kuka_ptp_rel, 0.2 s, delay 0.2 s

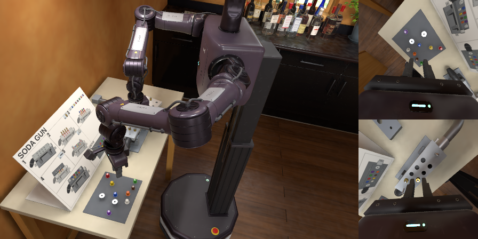R joints 92 12 -111 100 -70 -1 58, 401 -1 978, 0 0 -100, -87 -49 0, 19. L joints 111 60 -128 107 -68 4 -17, 446 321 1016, 0 0 -100, 49 -87 0, 25. Torso joints 858. Base. Camera 314 929 1812, -9 -75 -66, -100 5 9

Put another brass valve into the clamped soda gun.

R: PTP_REL {A1 0.90, A2 7.37, A3 -2.09, A4 5.73, A5 1.19, A6 -1.75, A7 -2.18}
R: GRIP(23.7)
L: PTP_REL {A1 -0.46, A2 -0.12, A3 -0.14, A4 -0.21, A5 0.49, A6 -0.24, A7 -0.07}
SET_torso({t1 3.5})
